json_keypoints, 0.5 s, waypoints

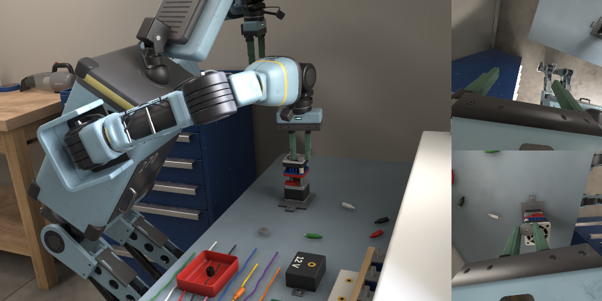R 526 30 146, 0 0 -100, -100 -7 0, 25. L 309 417 342, 0 0 -100, 0 -100 0, 110. Base. Camera 783 -1174 599, -34 88 -33, 94 33 -9
{"right": {"points": [526.2, 29.5, 266.4, 548.2, 31.4, 146.4, 503.5, 28.4, 146.5]}, "left": {"points": [308.3, 416.5, 462.0, 308.6, 351.6, 342.0, 308.5, 481.6, 342.1]}, "base": [0.0, 0.0, 0.000]}

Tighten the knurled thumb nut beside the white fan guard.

{"right": {"points": [526.2, 30.1, 266.2, 537.0, 57.5, 146.1, 514.4, 2.1, 146.3]}, "left": {"points": [308.5, 416.5, 462.0, 308.7, 351.6, 341.9, 308.6, 481.6, 342.1]}, "base": [0.0, -0.1, 0.000]}
